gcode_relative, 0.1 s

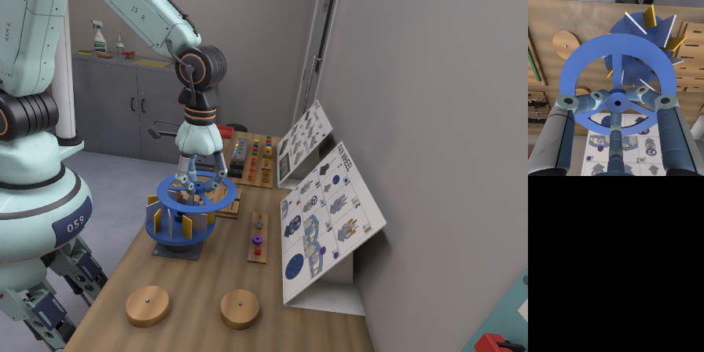R 439 -62 223, 1 -1 -100, 38 93 0, 28, tips 0 -19 146, 21 12 146, -20 11 145. Base. Camera 607 -606 569, -4 88 -47, 98 12 14

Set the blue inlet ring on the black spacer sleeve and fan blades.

G91 G1 X-14.2 Y12.1 Z0.2 A0.0 B0.0 C0.2 S13.4
